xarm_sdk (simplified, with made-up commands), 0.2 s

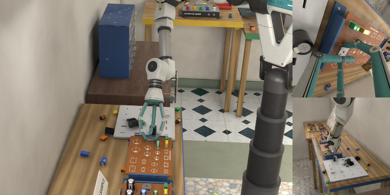R 391 -306 38, 47 40 -79, 62 49 61, 33, tips 0 31 179, 17 4 201, -19 8 203. Base. Camera 1498 844 1033, -61 -65 -45, -74 67 2
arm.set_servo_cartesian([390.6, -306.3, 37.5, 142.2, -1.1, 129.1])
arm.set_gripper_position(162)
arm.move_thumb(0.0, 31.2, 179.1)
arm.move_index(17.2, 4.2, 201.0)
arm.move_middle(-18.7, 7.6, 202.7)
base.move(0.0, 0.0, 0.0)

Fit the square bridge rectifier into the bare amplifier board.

arm.set_servo_cartesian([392.0, -304.0, 39.1, 142.2, -1.1, 129.2])
arm.set_gripper_position(89)
arm.move_thumb(0.0, 31.6, 178.7)
arm.move_index(0.6, 2.9, 196.8)
arm.move_middle(-1.6, 5.4, 198.8)
base.move(0.0, -0.2, 0.0)
